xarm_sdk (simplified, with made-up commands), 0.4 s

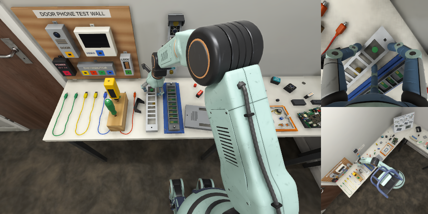R 558 248 40, 20 20 -96, 30 -95 -13, 69, tips 0 -42 147, 37 21 147, -38 22 147. Base. Camera 42 209 682, 52 -1 -85, -1 -100 0
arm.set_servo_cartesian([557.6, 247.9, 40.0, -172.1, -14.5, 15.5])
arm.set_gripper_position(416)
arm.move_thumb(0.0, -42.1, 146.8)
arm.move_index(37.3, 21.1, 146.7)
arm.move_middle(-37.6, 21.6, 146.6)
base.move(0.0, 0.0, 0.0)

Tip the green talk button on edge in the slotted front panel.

arm.set_servo_cartesian([557.7, 247.9, 40.1, -172.1, -14.5, 15.5])
arm.set_gripper_position(269)
arm.move_thumb(0.0, -22.4, 146.8)
arm.move_index(19.9, 11.5, 146.7)
arm.move_middle(-37.6, 22.6, 146.6)
